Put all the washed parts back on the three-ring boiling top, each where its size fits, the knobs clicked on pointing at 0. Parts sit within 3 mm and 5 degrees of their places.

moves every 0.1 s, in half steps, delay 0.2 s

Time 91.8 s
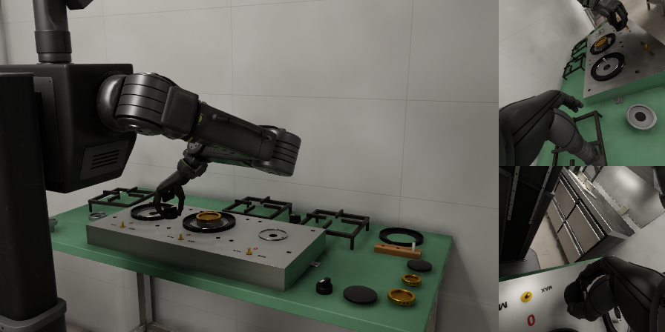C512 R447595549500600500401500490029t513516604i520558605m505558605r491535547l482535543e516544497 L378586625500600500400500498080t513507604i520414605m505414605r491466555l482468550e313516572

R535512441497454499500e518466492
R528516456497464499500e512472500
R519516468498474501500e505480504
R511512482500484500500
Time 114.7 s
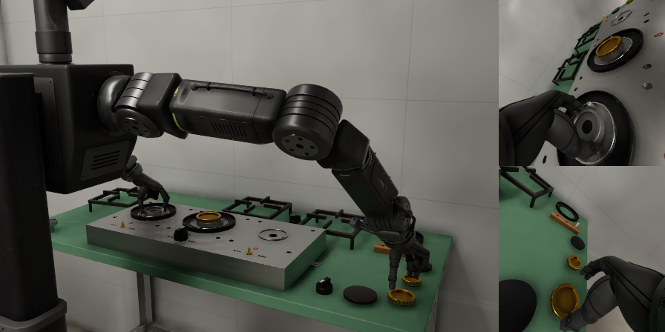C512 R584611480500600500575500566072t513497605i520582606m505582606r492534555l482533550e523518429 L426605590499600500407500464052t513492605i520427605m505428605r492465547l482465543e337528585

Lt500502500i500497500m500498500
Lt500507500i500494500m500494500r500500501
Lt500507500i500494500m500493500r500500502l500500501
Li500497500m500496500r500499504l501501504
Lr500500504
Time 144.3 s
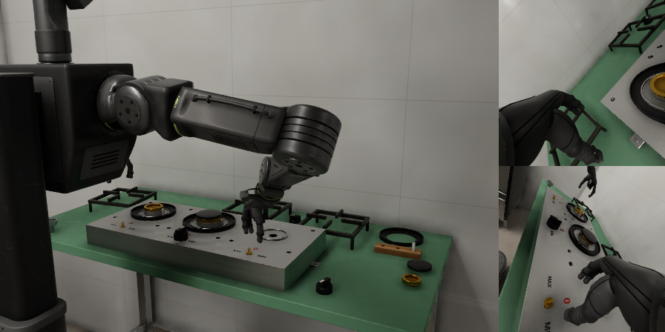C512 R503599520500600501459499591052t513507605i520571606m505572605r492534555l482533550e524526432 L395586615500600499440500420068t513501605i520421605m505421605r492466555l482467550e313518573

R499500498e480550481
R499500498e472564479
Re461582476
Re449598476
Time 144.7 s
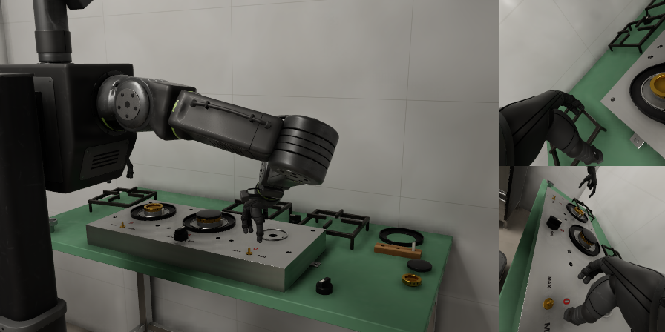C512 R503599520500600501459499591052t513507605i520571606m505572605r492534555l482533550e522530430 L395586615500600499440500420068t513501605i520421605m505421605r492466555l482467550e313518573

Re438608480
Re447588489
hold
R501500497
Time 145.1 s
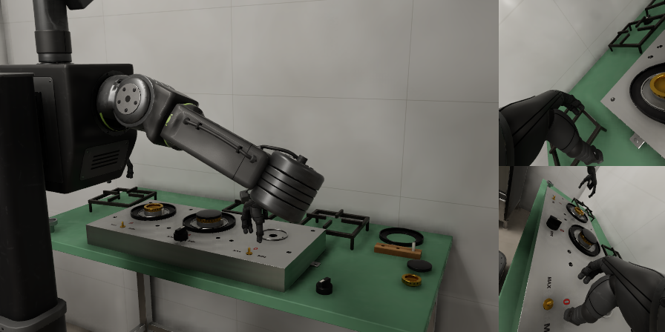C512 R503599520500600501459499591052t513507605i520571606m505572605r492534555l482533550e515544426 L395586615500600499440500420068t513501605i520421605m505421605r492466555l482467550e313518573

hold
hold
R502498496
R515500487
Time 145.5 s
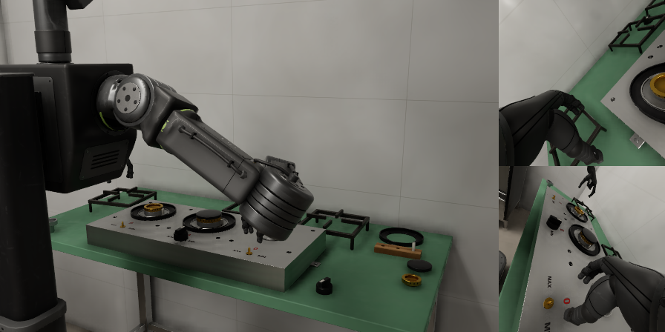C512 R503600520500600501459499591052t513507605i520571606m505572605r492534555l482533550e511550426 L395587615500600499440500420068t513501605i520421605m505421605r492466555l482467550e313518573

R532502472
R557506455
R579508441e489476465
R597510428e484482465
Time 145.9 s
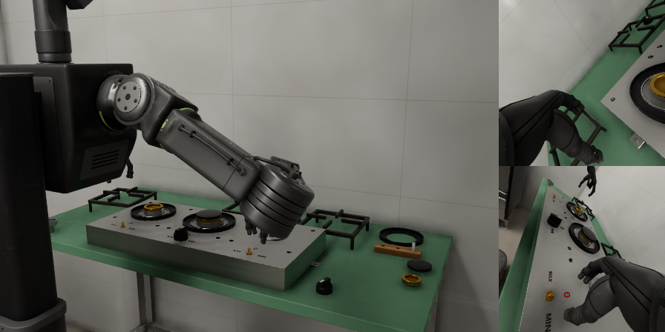C512 R506600518500600501459499591052t513507605i520571606m505572605r492534555l482533550e511549424 L395587615500600499440500420068t513501605i520421605m505421605r492466555l482467550e313518573

R608510419e480492470
R612510414
R612512414
R605514421
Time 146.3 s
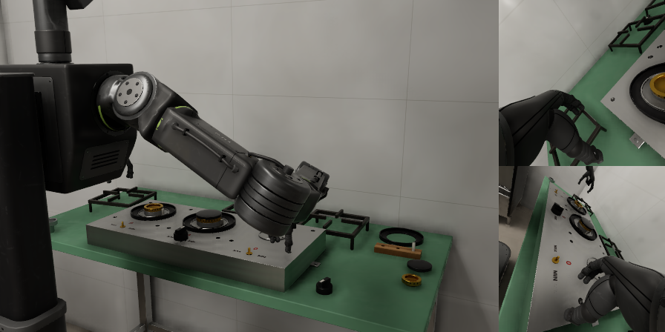C512 R522601507499600501459499591052t513507605i520571606m505572605r492534555l482533550e509546419 L395586615500600499440500420068t513501605i520421605m505421605r492466555l482467550e313518573

R593518430
R570524446
R548526463
R525520479
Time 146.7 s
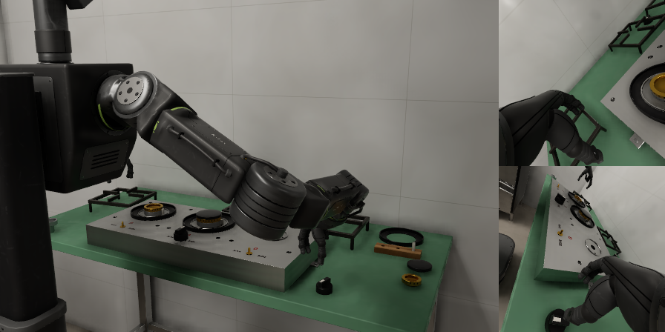C512 R538604495499600501459499591052t513507605i520571606m505572605r492534555l482533550e507546417 L395586615500600499440500420068t513501605i520421605m505421605r492466555l482467550e313518573

R510510490
hold
hold
hold
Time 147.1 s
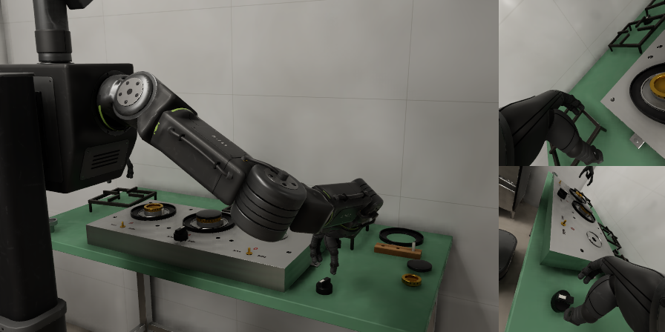C512 R543607492500600501459499591052t513507605i520571606m505572605r492534555l482533550e507547418 L395586615500600499440500420068t513501605i520421605m505421605r492466555l482467550e313518573

hold
hold
R498500501
hold
hold
R497498499
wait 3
R498510497
R498522497497502499500
R498534497
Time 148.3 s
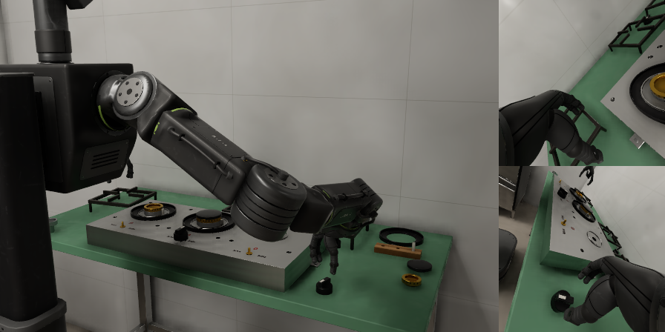C512 R543607492500600501459499591052t513507605i520571606m505572605r492534555l482533550e507547418 L395586615500600499440500420068t513501605i520421605m505421605r492466555l482467550e313518573

R496540498
R496544498500500500500
R497544499t500501500i500498500m500497500
R497540499t500504500i500496500m500495500
